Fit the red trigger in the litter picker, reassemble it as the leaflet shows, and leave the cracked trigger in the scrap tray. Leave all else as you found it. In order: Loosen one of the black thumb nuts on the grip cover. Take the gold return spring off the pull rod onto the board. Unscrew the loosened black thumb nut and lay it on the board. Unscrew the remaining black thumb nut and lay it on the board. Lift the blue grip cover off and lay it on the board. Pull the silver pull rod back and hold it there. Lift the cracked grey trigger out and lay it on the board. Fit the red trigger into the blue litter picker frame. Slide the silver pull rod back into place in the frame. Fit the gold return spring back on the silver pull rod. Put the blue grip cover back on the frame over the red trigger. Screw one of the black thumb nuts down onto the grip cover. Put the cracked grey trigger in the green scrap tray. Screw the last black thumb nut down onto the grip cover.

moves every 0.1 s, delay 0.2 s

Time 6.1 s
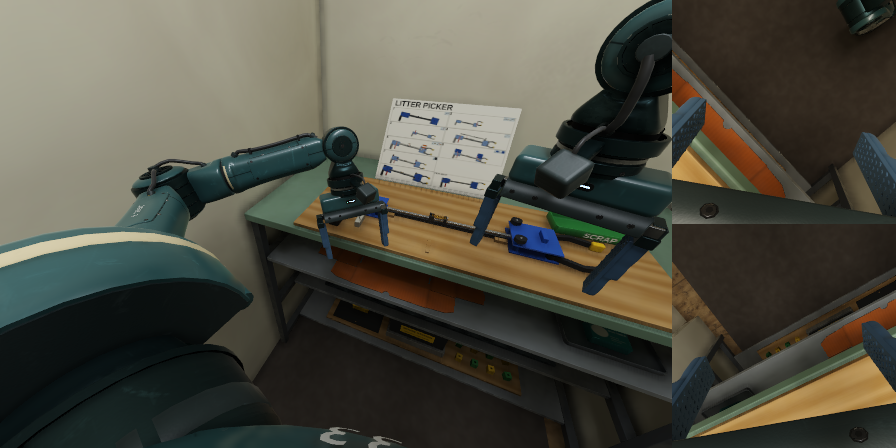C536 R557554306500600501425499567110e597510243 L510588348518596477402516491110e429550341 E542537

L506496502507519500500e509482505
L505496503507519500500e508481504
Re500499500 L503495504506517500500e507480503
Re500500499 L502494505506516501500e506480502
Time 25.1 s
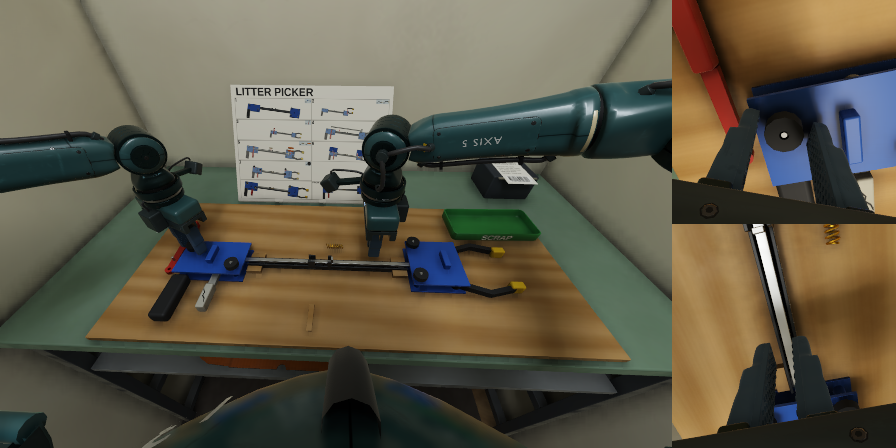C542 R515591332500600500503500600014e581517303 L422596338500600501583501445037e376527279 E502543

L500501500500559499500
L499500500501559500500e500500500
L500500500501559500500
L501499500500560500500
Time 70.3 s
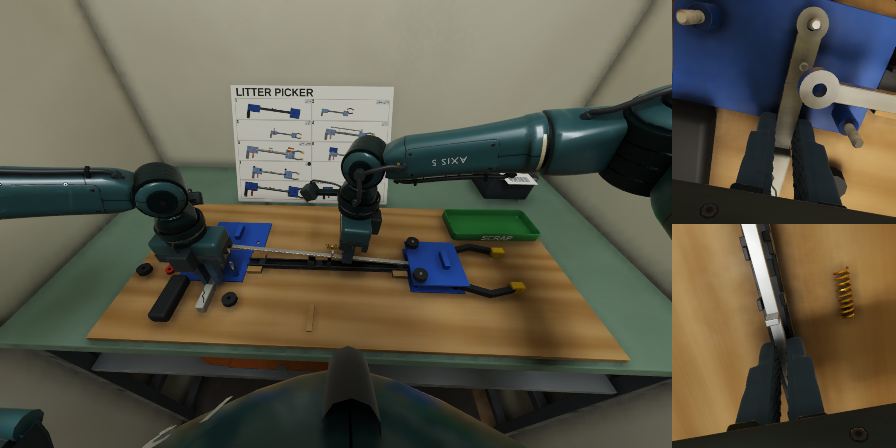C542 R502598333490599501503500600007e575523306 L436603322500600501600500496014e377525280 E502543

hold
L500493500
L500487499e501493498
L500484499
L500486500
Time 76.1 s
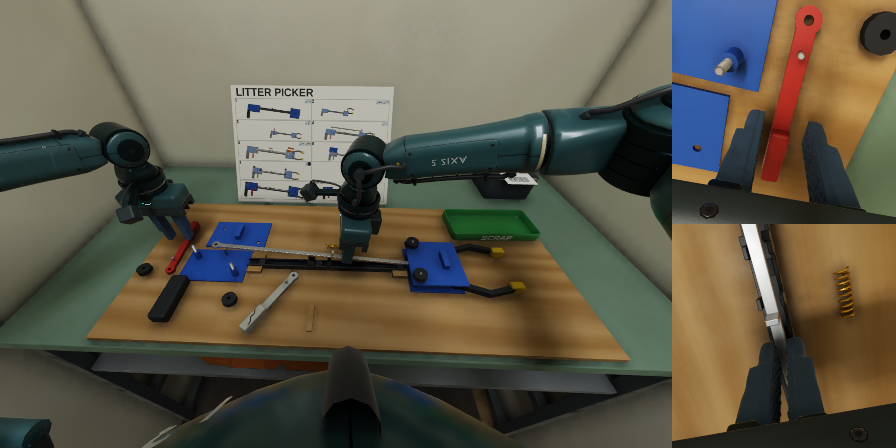C542 R503598333490600501503500600007e575523306 L410599347500600505400499502026e376531279 E502543

hold
hold
L500499500500500500474
hold
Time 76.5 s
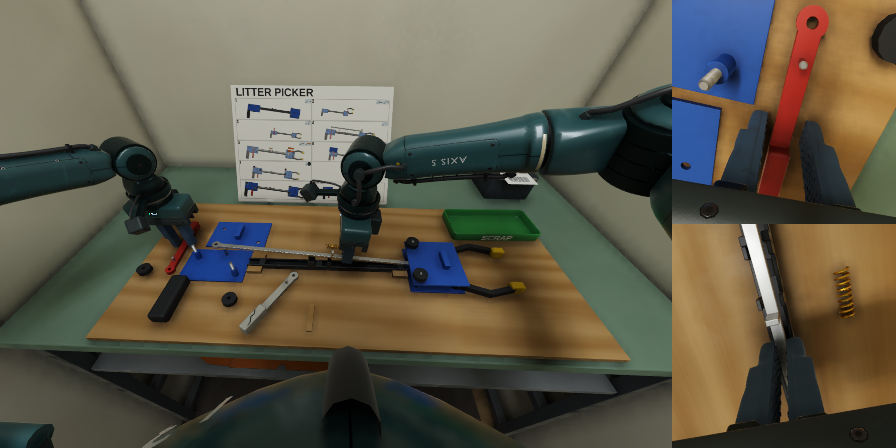C542 R502598333490600501503500600007e575523306 L410603347500600505400499502026e376532279 E502543

L500500500
hold
hold
hold
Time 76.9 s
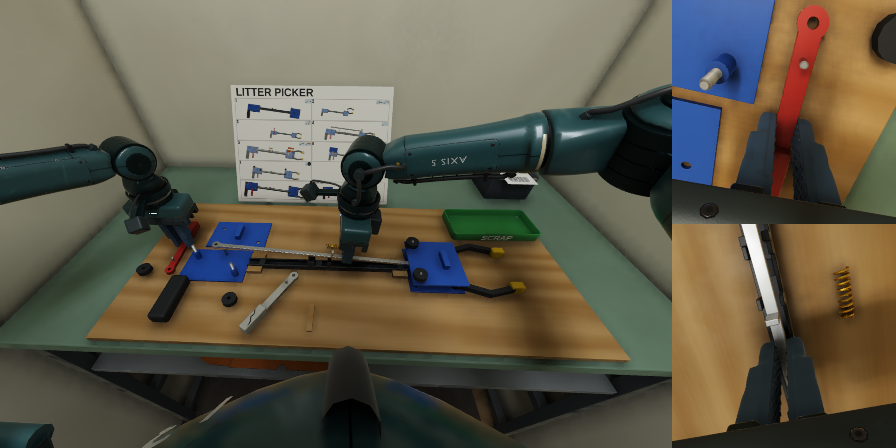C542 R502598333490600501503500600007e575523306 L410603347500600505400499502013e376532279 E502543

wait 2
L500484500e499491497
L500468500
L502459498
L503463495500497500500
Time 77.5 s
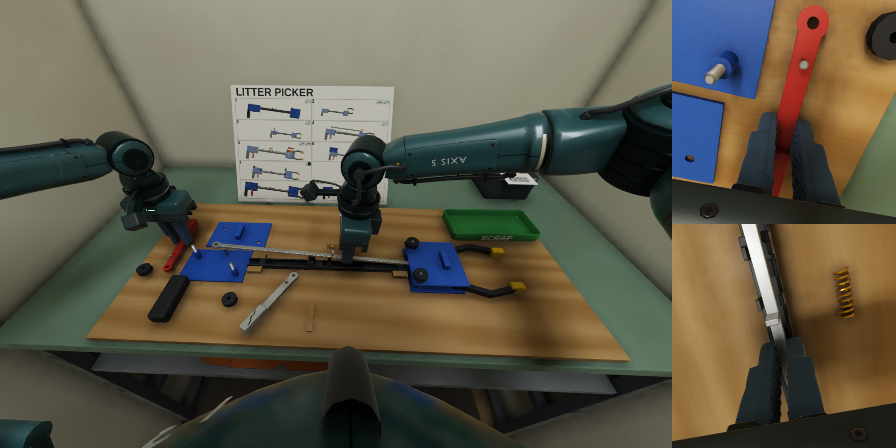C542 R503598333490600500503500600007e575524306 L410599347500600505400500502013e376531279 E502543

L505474493500479500500
L507485490499459499500e499493496
L509493488499447498500e499493496
L509496486499443498500
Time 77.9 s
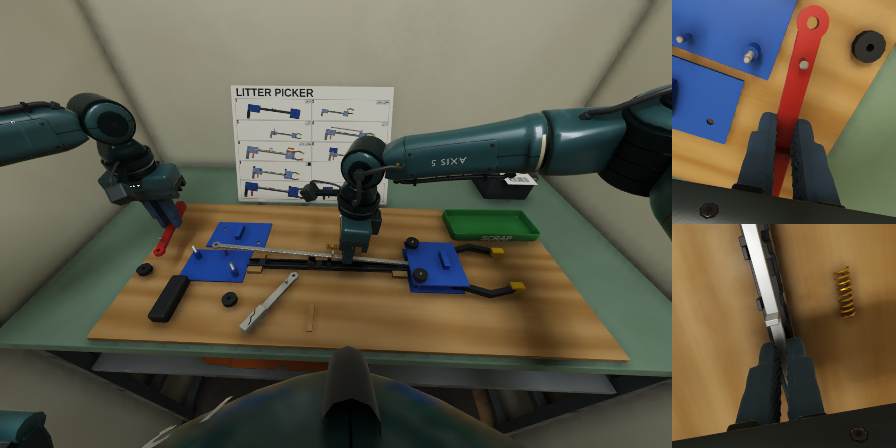C542 R503598333490600501503500600007e575524306 L412586344499600505402500482013e375527277 E502543

L510499485499443498500
L510500485499443498500
L511500484499442498500e498499496
L511500484499442499500e498495495
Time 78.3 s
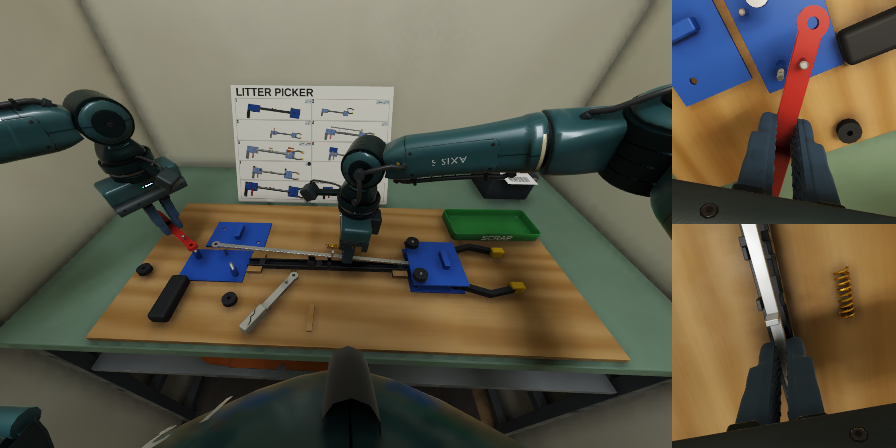C542 R502598333490600501503500600007e575523306 L416584338499600504446503416013e374525275 E502543

L511500484499442499500
L511500484499442499500
L511500485499442499500
L510501485499442499500e499497497
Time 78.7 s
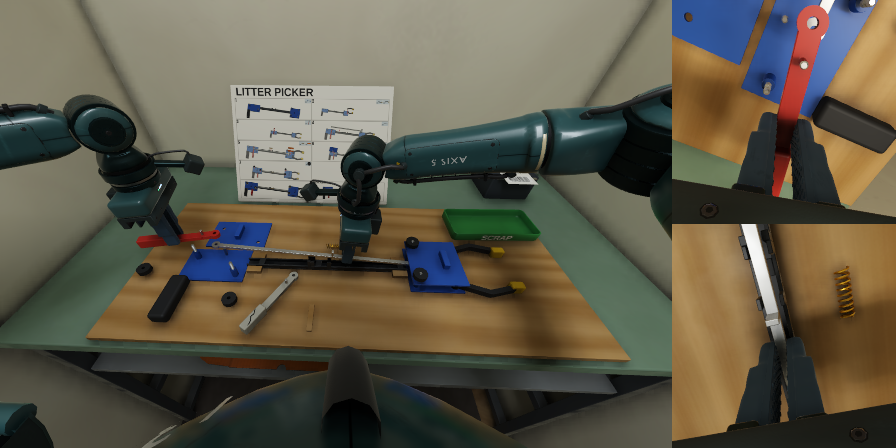C542 R502598333490600500503500600007e575523306 L420584332499600503527503404013e373524273 E502543

L509502486499442499500
L509504488500444499500
L508510488500454500500
L508516489499466500500
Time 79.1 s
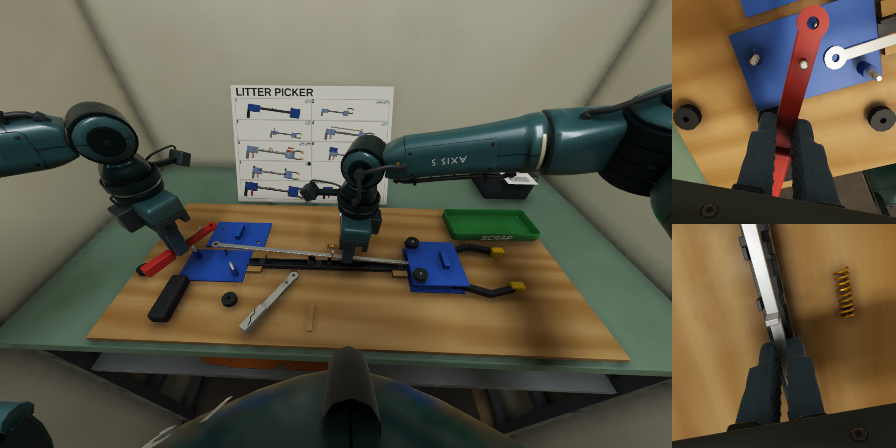C542 R502598333490600501503500600007e575523306 L425585325500600502594501465013e372524271 E502543

L505526492499482500500e501503503
L504531497
L508521499500499499500
L515508499
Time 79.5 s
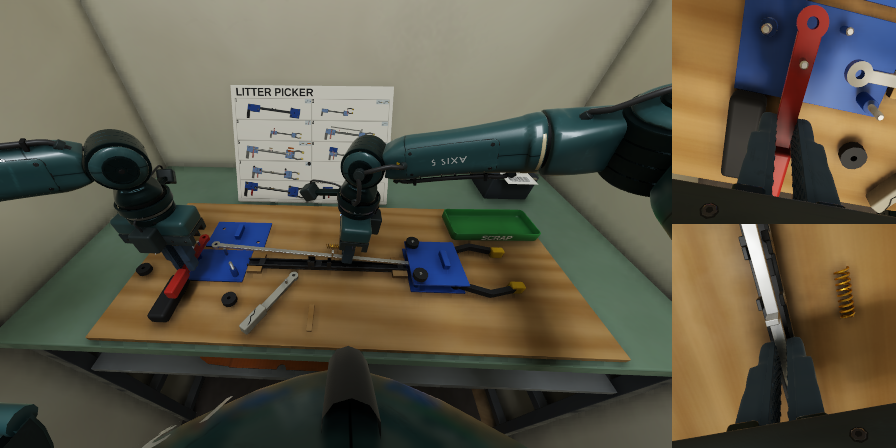C542 R503598333490600501503500600007e575523306 L428595322499600501600501495013e373525273 E502543

L519500500
L518499499
L511500499
hold
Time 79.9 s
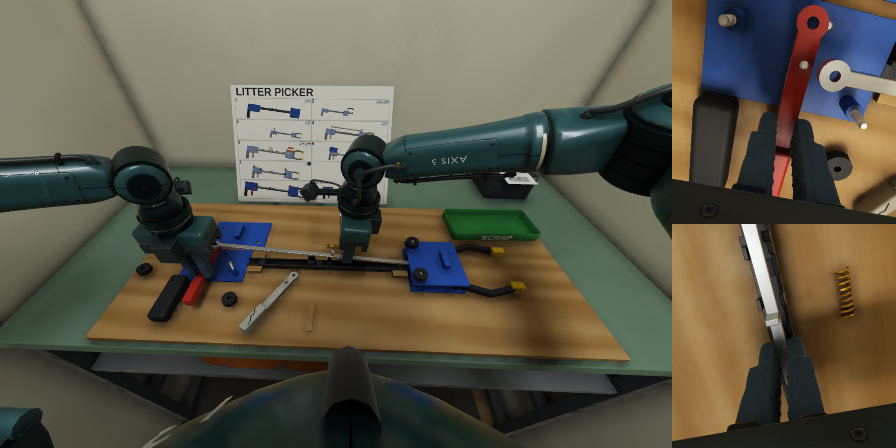C542 R502598333490600501503500600007e575523306 L434597322500600501600500496013e375525276 E502543

hold
hold
L500499501
L499500501
L499504501
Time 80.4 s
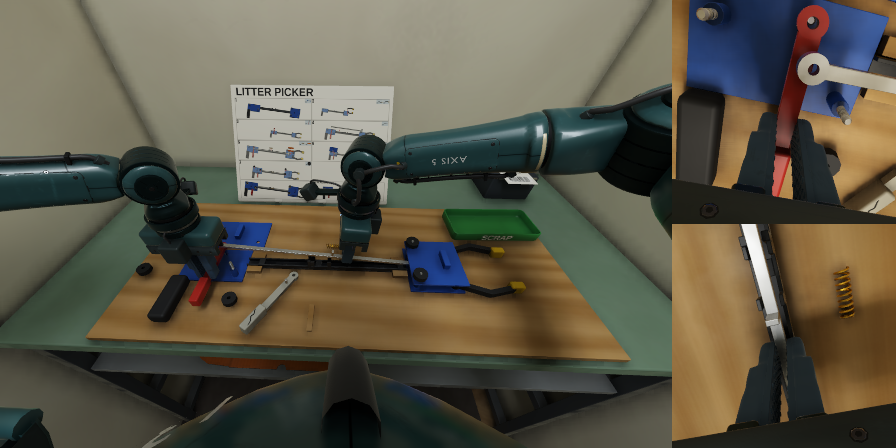C542 R502598333490600501503500600007e575523306 L436597322500600501600500496013e376525278 E502543

L500508500500500501500
L500506500
hold
hold
